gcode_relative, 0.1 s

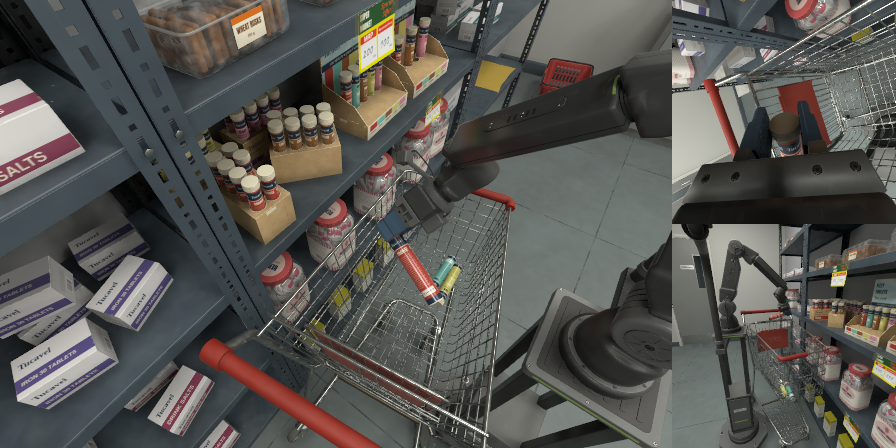R 394 43 1004, 48 54 -69, -6 -77 -64, 32. Camera 215 395 1505, 42 -47 -78, -79 -62 -5

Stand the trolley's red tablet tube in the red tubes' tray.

G91 G1 X7.4 Y-0.9 Z6.7 A-1.4 B-2.3 C3.2 S0.2
